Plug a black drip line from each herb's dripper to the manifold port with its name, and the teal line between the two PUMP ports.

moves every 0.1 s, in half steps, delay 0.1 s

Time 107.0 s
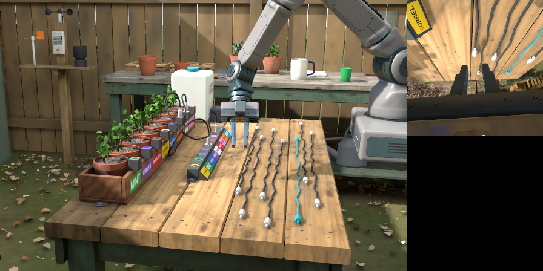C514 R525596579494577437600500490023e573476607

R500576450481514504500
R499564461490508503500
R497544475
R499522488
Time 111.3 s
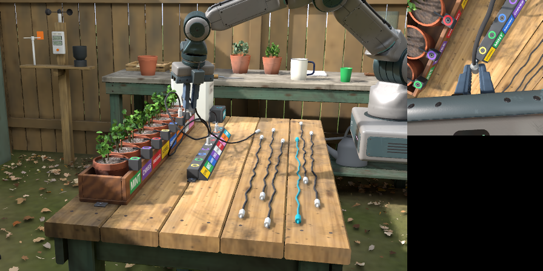C514 R487566589489597522590500543012e578484577

R451498544530480517500
R452504543532480519500
R453514545530478520500
R457530537528478521500
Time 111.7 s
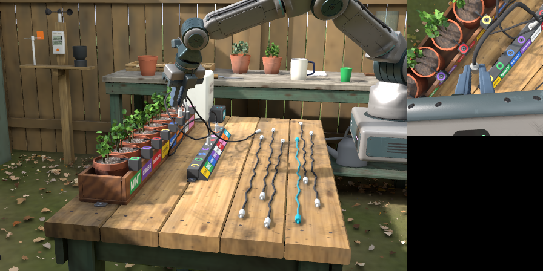C514 R477566598473588540583500556012e577489573

R463544530527480523500
R461556524525482521500
R458562517520484517500
R461556511513490510500
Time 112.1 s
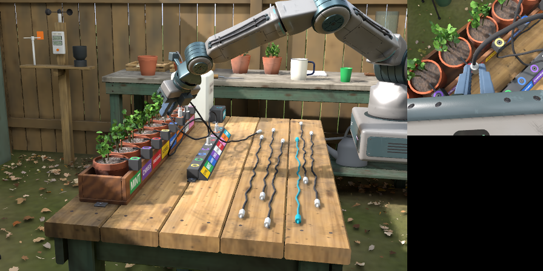C514 R469575604455574550574500567012e576497567

R469540508
R484520505
hold
hold
